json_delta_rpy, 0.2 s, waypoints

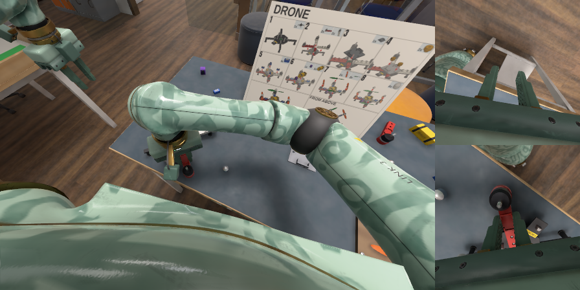R 288 149 44, -1 0 -100, -58 81 0, 19. L 437 519 121, 0 0 -100, 100 3 0, 31. Base. Head 14 62. Camera 154 16 432, 46 12 -88, 25 -97 0

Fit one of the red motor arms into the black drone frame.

{"right": {"position": {"x": -0.6, "y": -0.1, "z": -0.4}, "grip": 0.28}, "left": {"position": {"x": -0.1, "y": -0.3, "z": 0.1}}}
